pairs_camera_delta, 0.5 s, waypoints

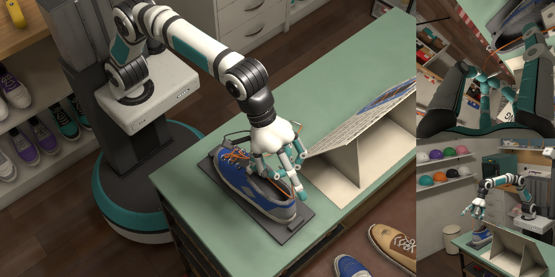R 179 79 1024, 41 79 46, 80 -55 24, 2, tips 0 -8 133, 94 -30 143, 7 9 134, -5 5 133, -94 -31 142. Base. Camera 1114, -8 -58 -81

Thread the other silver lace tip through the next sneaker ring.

position x=+0 y=+0 z=+0 rotation rx=+0.0 ry=-0.1 rz=-0.1 grip=-2 thumb thumb_x=+0 thumb_y=+3 thumb_z=-2 index index_x=+7 index_y=-3 index_z=-4 middle middle_x=-3 middle_y=-4 middle_z=-3 ring ring_x=+2 ring_y=-1 ring_z=-1 little little_x=-7 little_y=-3 little_z=-5 | base forward=+0 left=+0 turn_left=+0.0
